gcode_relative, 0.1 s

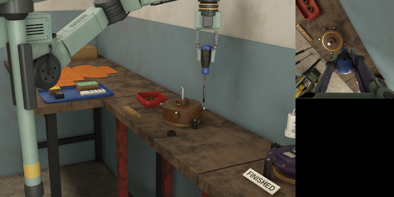R 694 -297 1042, -2 0 -100, 57 -82 -1, 31. Base. Camera -400 -1068 1282, 69 66 -28, 69 -72 0

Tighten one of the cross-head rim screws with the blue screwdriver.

G91 G1 X-0.1 Y0.3 Z-2.9 A0.0 B0.0 C12.1 S21.7
